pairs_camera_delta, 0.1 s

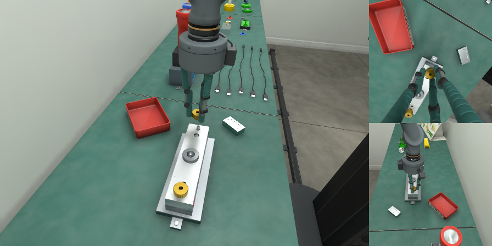R 35 -28 567, -2 75 66, 57 -54 63, 28. Camera 462, 2 -75 -66

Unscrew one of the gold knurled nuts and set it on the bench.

position x=-4 y=-8 z=+22 rotation rx=-0.4 ry=+18.3 rz=+15.5 grip=-8
